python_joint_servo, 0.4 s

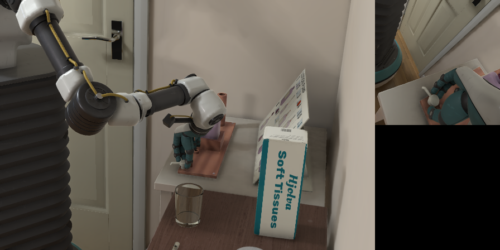R joints 0 50 97 85 -79 -74, 365 -377 31, 0 0 -100, 24 97 0, 22, tips 15 26 124, 24 64 125, 7 62 125, -10 40 66, -22 39 60. Torso joints 292. Base. Camera -581 -1589 823, 56 72 -41, 80 -60 4
arm.servo_j([0.008, 0.873, 1.693, 1.487, -1.380, -1.297])
arm.gripper.move(0.022)
arm.move_thumb(0.015, 0.026, 0.124)
arm.move_index(0.024, 0.064, 0.125)
arm.move_middle(0.007, 0.062, 0.125)
arm.move_ring(-0.010, 0.040, 0.066)
arm.move_little(-0.022, 0.039, 0.060)
torso.move(0.292)
base.move(0.000, 0.000, 0.000)

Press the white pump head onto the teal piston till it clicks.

arm.gripper.move(0.012)
arm.move_thumb(0.015, 0.028, 0.124)
arm.move_index(0.024, 0.057, 0.125)
arm.move_middle(0.007, 0.057, 0.125)
arm.move_little(-0.021, 0.039, 0.059)
